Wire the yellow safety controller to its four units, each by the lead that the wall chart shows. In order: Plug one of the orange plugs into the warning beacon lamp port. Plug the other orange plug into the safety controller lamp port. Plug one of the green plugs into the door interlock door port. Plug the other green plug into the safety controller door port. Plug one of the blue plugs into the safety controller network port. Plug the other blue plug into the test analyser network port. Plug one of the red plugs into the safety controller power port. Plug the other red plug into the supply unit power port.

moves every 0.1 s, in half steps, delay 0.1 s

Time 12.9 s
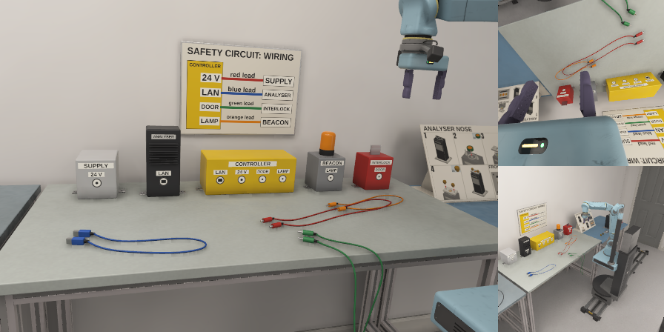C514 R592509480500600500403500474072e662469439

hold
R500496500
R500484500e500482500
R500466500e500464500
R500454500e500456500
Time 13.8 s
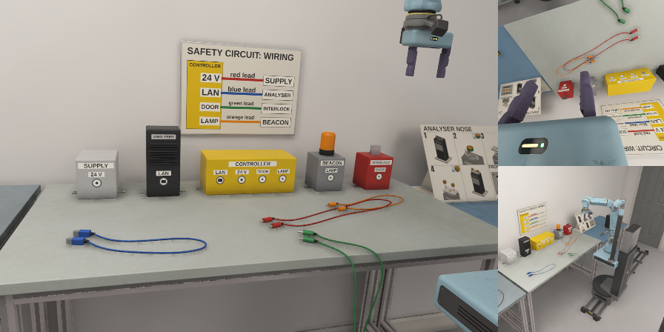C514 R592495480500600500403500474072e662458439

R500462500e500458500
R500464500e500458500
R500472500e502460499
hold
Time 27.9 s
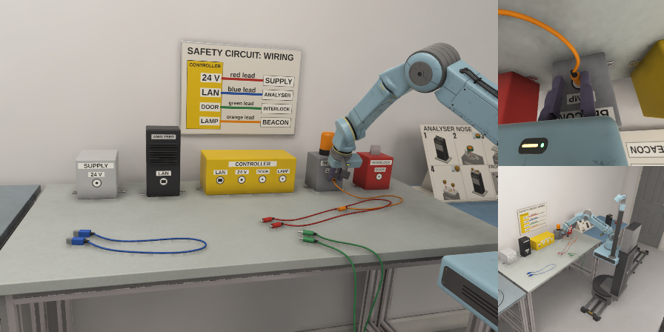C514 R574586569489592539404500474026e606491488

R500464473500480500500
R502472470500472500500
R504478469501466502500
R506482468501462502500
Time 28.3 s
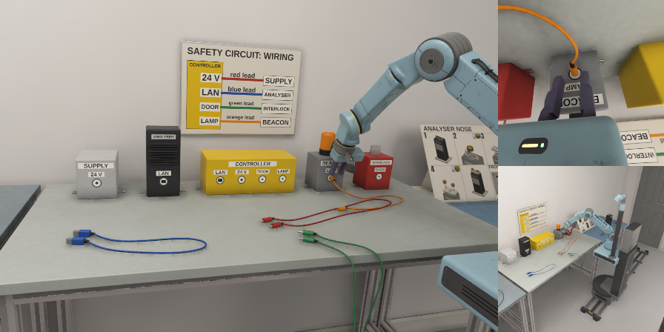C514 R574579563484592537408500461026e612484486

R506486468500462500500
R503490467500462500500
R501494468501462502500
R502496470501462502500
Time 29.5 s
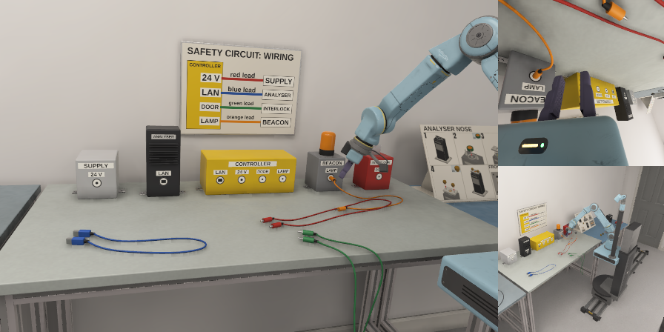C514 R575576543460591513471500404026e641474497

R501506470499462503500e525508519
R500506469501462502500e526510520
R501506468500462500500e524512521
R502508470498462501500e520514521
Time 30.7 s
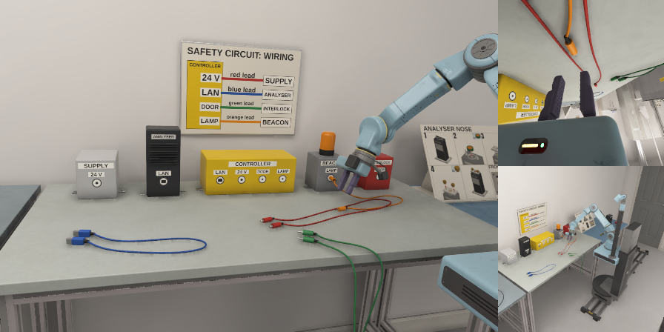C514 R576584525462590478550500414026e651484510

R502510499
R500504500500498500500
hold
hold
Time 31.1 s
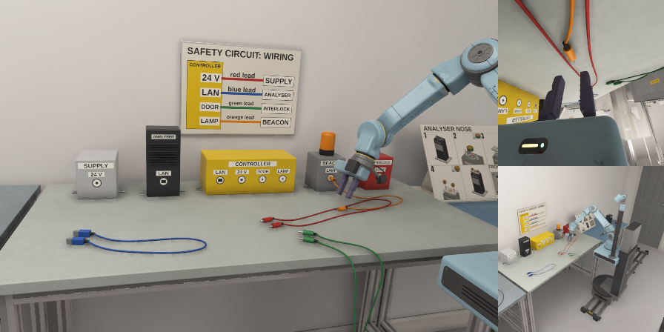C514 R576586524463590476555500416026e651486512

hold
R502516504
R503532505
R501540506
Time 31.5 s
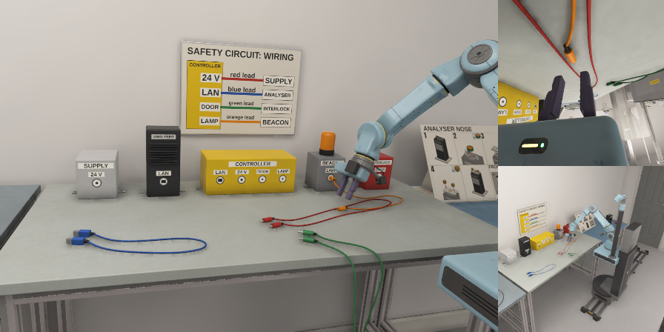C514 R577588525463590476555500416026e651487512

R500536504
R500528504
R499520503500500500496
R497510504
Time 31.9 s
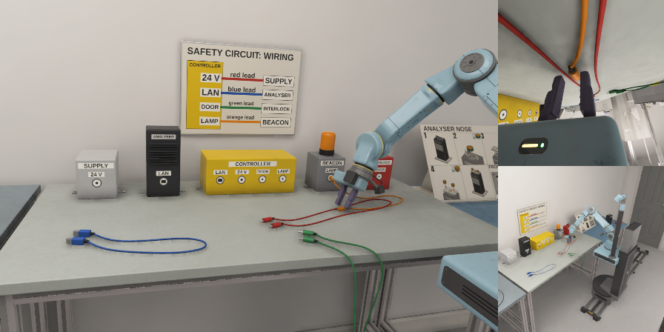C514 R577595526463590476555500416025e650492516

hold
R499500503
R498500501500500500479
hold
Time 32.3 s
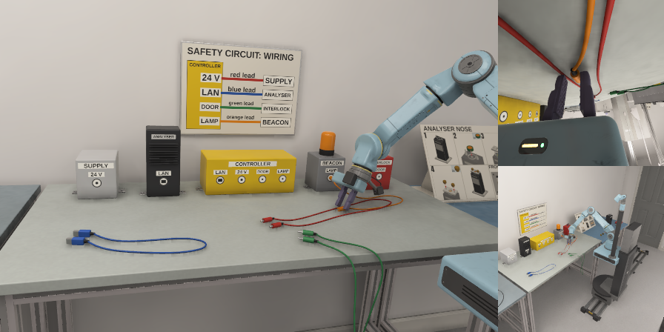C514 R576596526463590476555500416020e649493516

hold
hold
hold
hold
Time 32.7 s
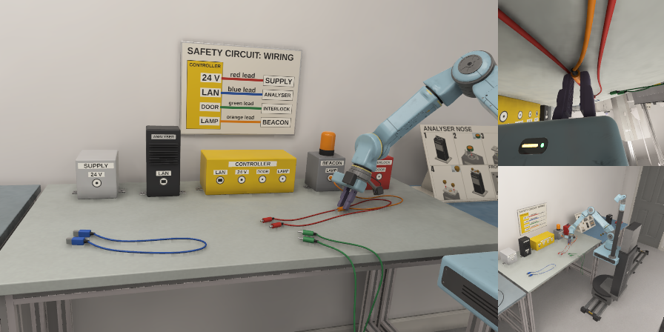C514 R576596526463590476555500416011e649493516

R498482501500504500500
R492462502500508500500
R482452505500518500500
R473454509499528498500
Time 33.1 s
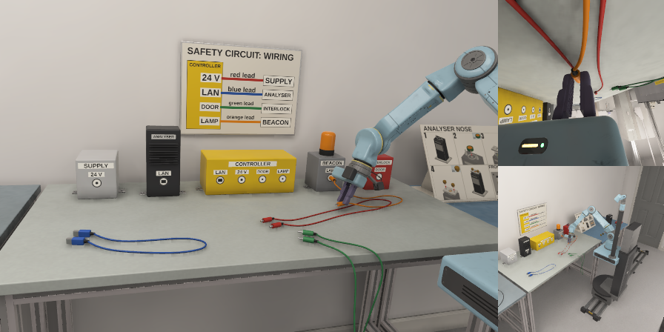C514 R575591527462590478551500414011e649490514

R470464511499534498500
R466474513502538499500
R466480513502538499500
R466482513500538500500
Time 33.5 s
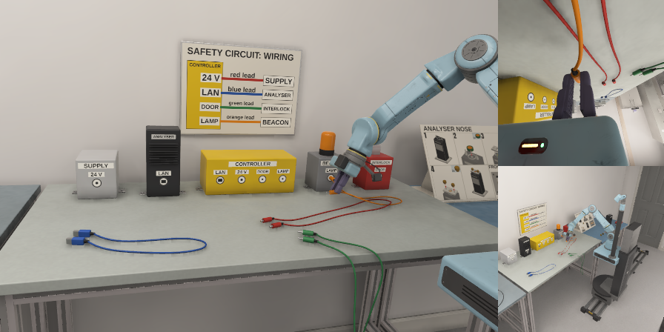C514 R568584529458590488527500404011e645484508

R468486512500538500500
R470488511501538502500
R468488512503538501500
R471490513502538499500
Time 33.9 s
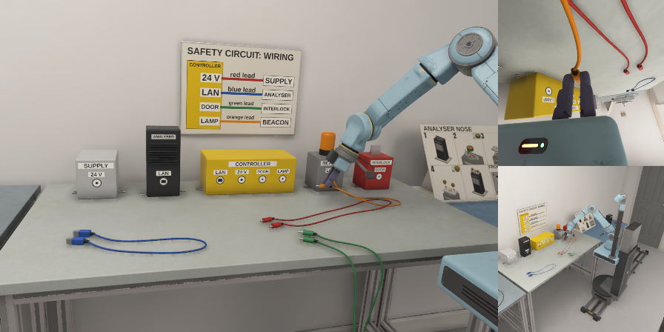C514 R561580532456590501498500400011e637480501

R468490512500538500500
R470488511500540500500
R471490513500538500500
R468490512500538500500
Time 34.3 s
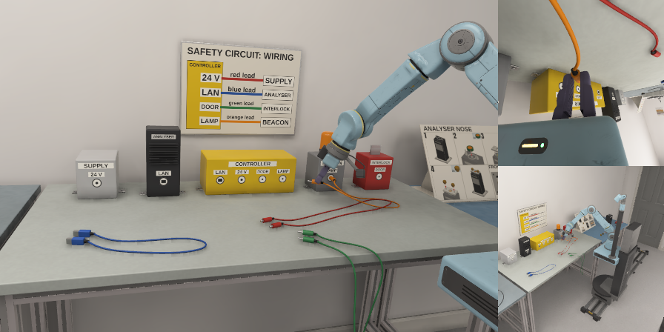C514 R555578535458590513469500405011e627478493

R471490513502538499500
R470490511502538499500
R471490513499538498500
R472492515499538498500
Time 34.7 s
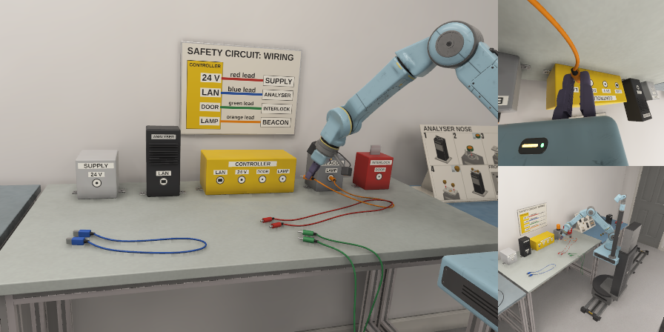C514 R548576537464590525443500418011e615478483

R473492514500538500500
R473492514502538499500
R473494518502540499500
R473496518500538500500
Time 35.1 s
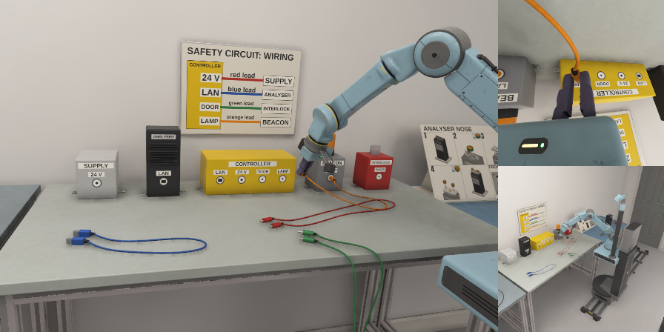C514 R542574541473590534422500437011e604483473

R477496521500538500500
R479498524500538500500
R481500525502532499500
R488504524502526499500
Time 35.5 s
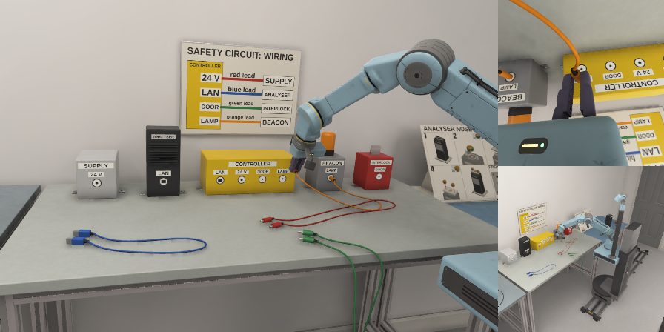C514 R537573545483590540408500462011e594491467

R494504519500518500500
R496504513500512500500
hold
hold
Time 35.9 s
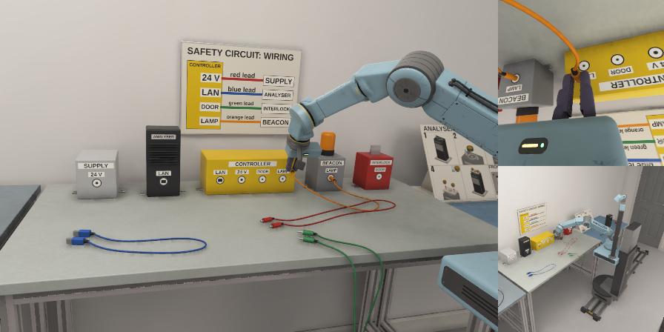C514 R536574549489590542404501473011e589498468

hold
R500500500
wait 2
R496520502
R493540504
R492550506501500502500
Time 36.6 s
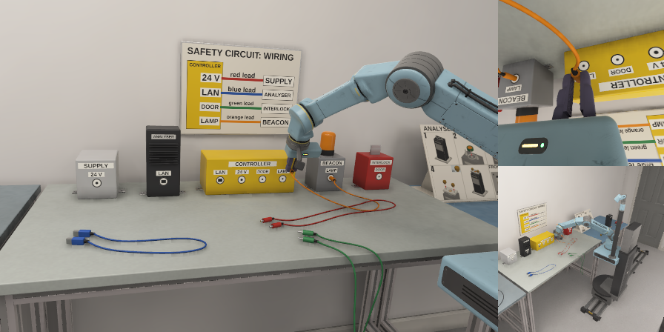C514 R535574549489590543404500473011e589499468

R492546511
R492530515
R492512520
R495500516
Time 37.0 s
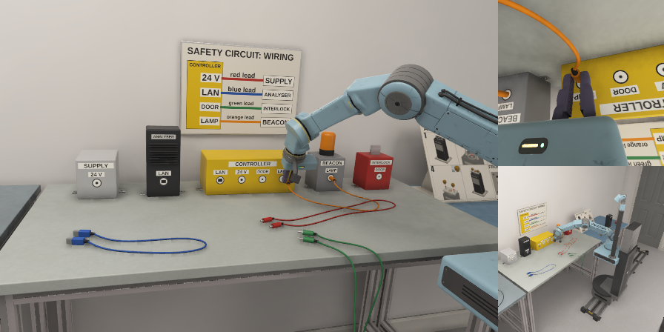C514 R533585551488590543404500473011e586506471

R496500513
R497500513
R497500513
hold
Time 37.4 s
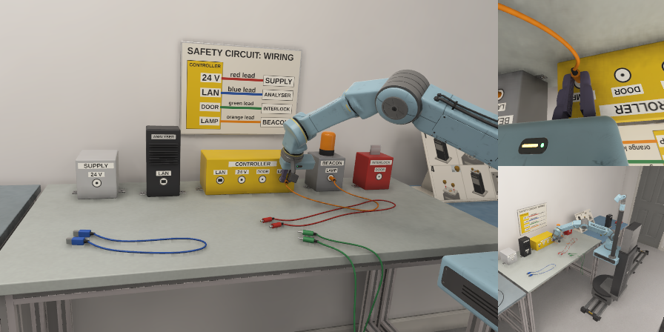C514 R533585554488590543404500473011e586508474

R498500505
hold
hold
R496500506
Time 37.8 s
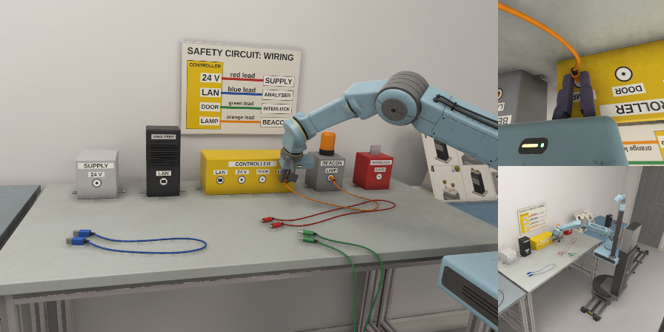C514 R532585555488590543404500473011e587509474

R498500510
R497500513
R497500515
R497500517
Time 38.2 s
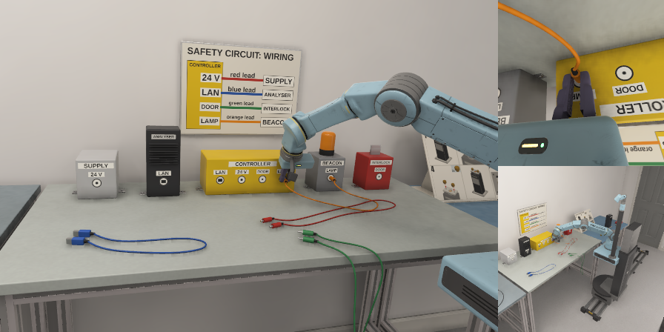C514 R532585556488590542404500473011e587510475

R499500521
R499500516503500501500
hold
hold
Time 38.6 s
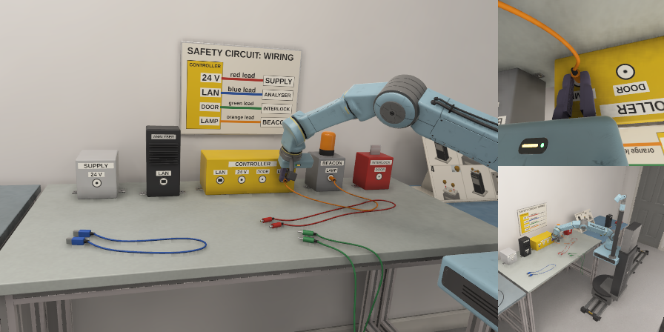C514 R532585557488590542404500473011e587511477

R500500509
R498500505
R499500503e495502489
R499500498
hold
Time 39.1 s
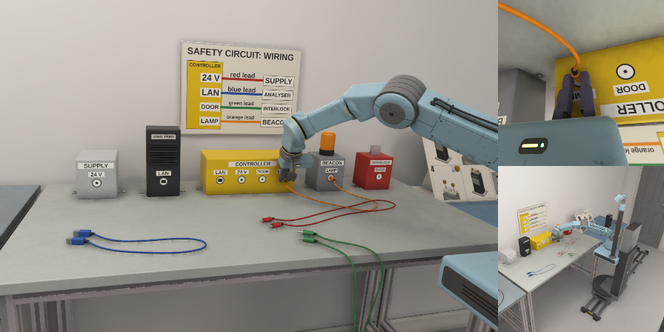C514 R532585557488590542404500474011e586511476

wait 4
R498498496
hold
hold
R497500499500500500515
hold
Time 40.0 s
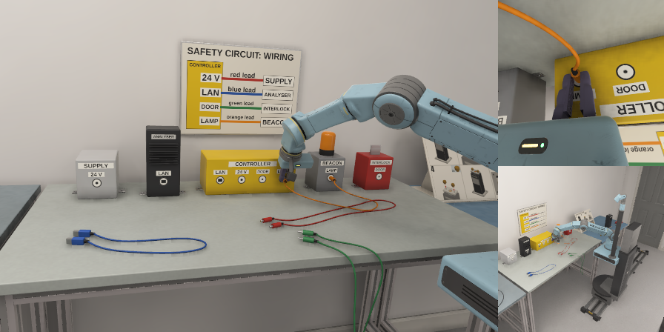C514 R532585557488590543404500474011e586511475

hold
hold
hold
hold
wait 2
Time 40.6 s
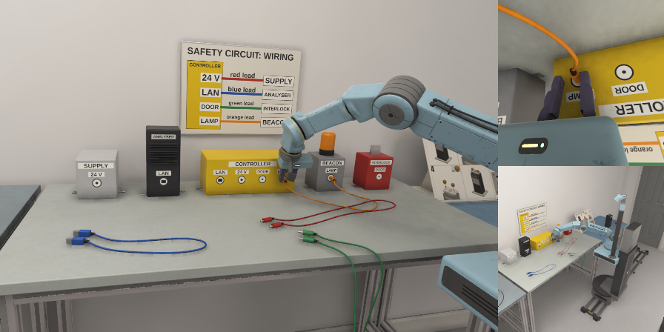C514 R531585557488590543404500474026e586511475

hold
R501500502
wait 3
R500484491500498500500
R498468479500494500500
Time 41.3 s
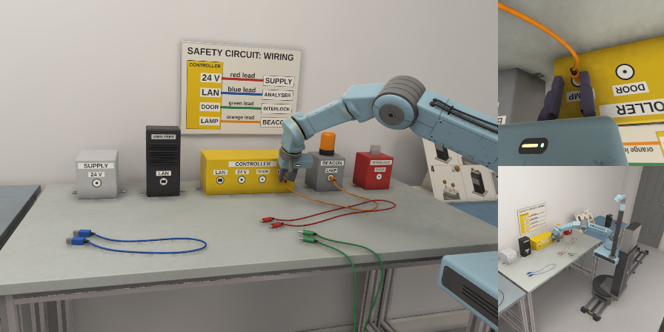C514 R532585557488590543404500474026e586511475

R503462458500484500500
R512468440500474500500
R515470425500468500500
R514476414500464500500
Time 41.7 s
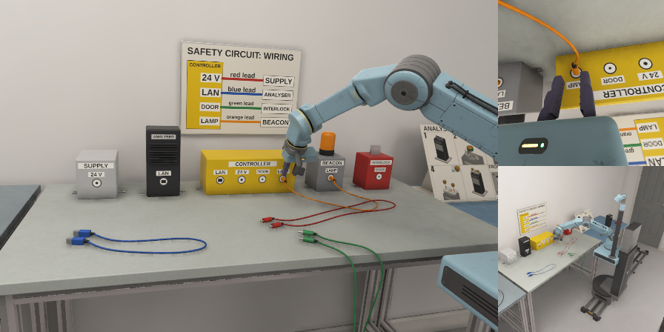C514 R533577547482589541408500460026e589500469

R516488409500462500500
R516496404497462499500
R512504397497462499500
R511508398500464500500
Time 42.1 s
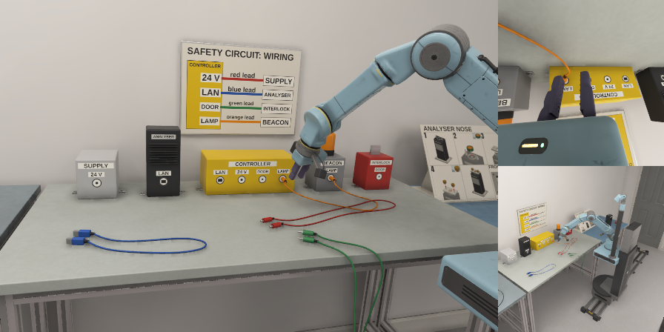C514 R536575526471590534423500436026e598483463

R512510395500464500500
R513510394500464500500
R514510392499462498500
R512510393499462498500
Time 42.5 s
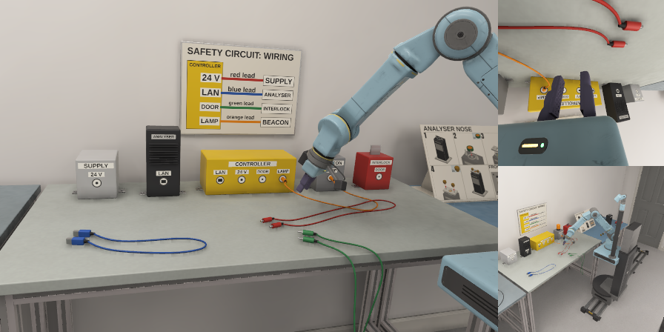C514 R539577503463590525444500417026e605474458

R512512400498464501500
R512516401498464501500
R510522423500468500500
R508530444499474498500
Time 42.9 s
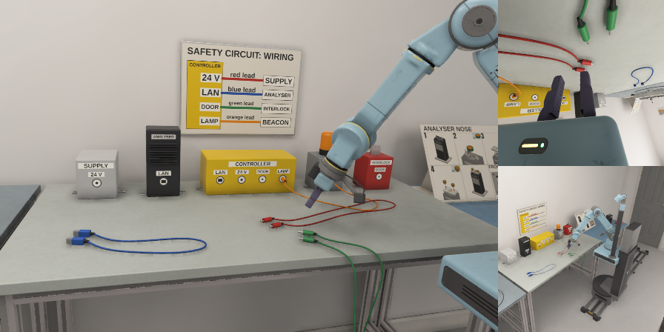C514 R541580481458590514468500405026e610470457

R503530471499484498500
R501524488500490500500
R498514496
hold
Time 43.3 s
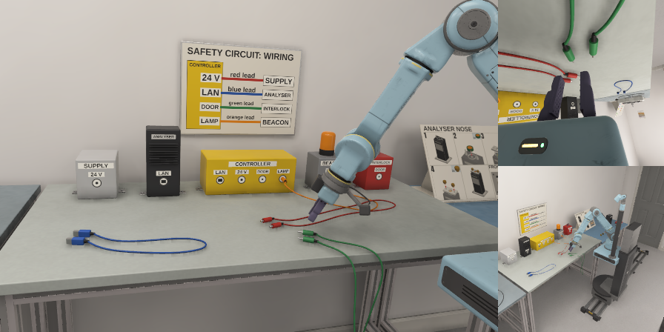C514 R542586476457590509480500402026e609471459

hold
hold
hold
R501508488500504500500
R498518474500508500500
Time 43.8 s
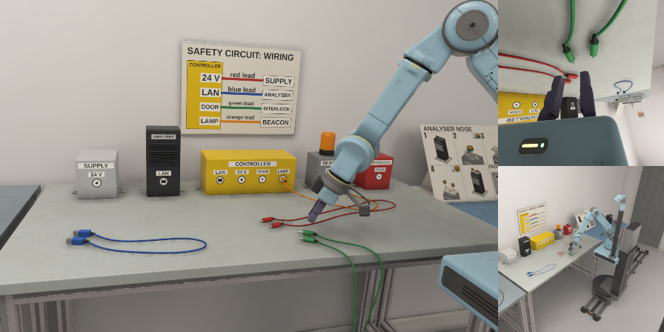C514 R542586476457590509479500402026e608472460

R495526464500510500500
R497530463500512500500
R498530474500510500500
R499530485
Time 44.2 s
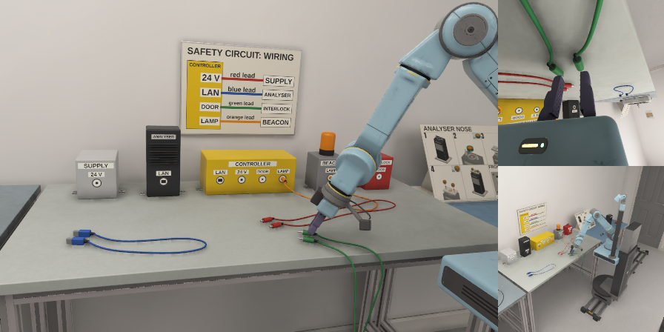C514 R541592468458590513471500404026e603474452

R499524498
R501518502500500500496
hold
R502502504
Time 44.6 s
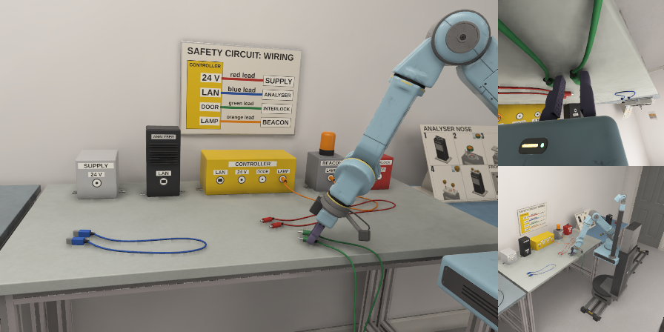C514 R541597468458590513470500405022e599478451

R501500502500500500478
hold
hold
hold
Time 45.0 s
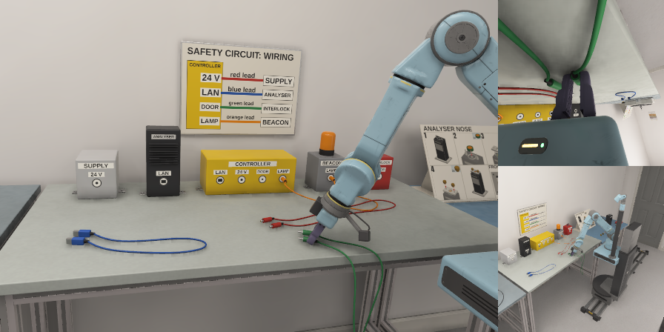C514 R541597468458590513470500405012e599478452

hold
hold
R504482507500502500500
R512464514500504500500
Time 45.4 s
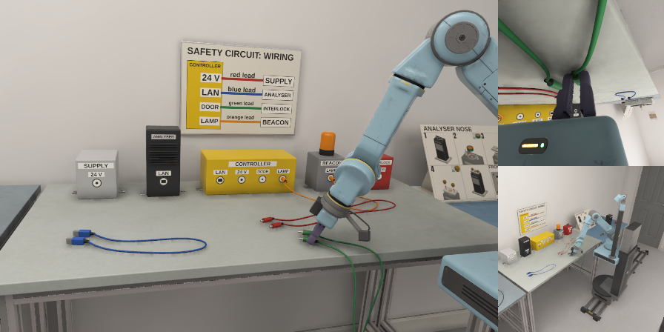C514 R541596468458590513470500405011e599478452

R528456533500508500500
R543458552500512500500
R556462566500516500500
R561468570500518500500
